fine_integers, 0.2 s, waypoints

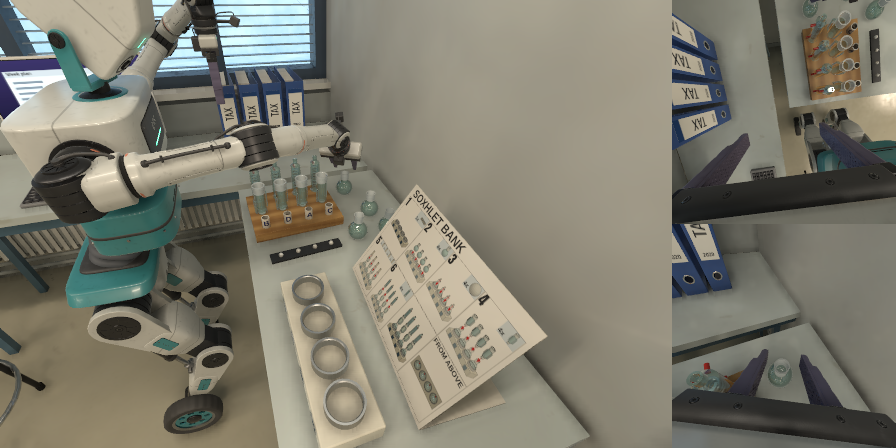R 680 137 123, 35 59 -73, 86 -51 0, 58. L 300 299 352, 0 0 -100, 0 -100 0, 128. Base. Camera 322 -805 672, 25 73 -63, 95 -31 2
68007,13685,12262,-22776,-12991,-8996,5790,29988,29936,35207,31409,16,9,12800,0,0,0

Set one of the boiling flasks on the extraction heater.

68006,13685,11562,-22774,-12990,-9001,5790,29978,29933,35208,31409,17,10,12800,-26,-1,0
